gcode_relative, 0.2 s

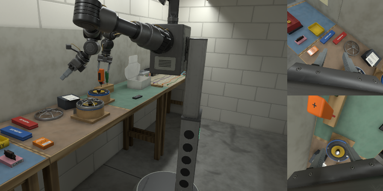R 608 -160 235, 18 3 -98, -89 -43 -18, 64. L 513 420 304, 66 24 -71, 34 -94 0, 50. Base. Camera -191 1304 531, 29 -91 -29, -95 -31 3

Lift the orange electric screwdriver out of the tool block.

T1 G91 G1 X17.0 Y-12.3 Z12.5 A0.9 B0.8 C-7.7 S63.8
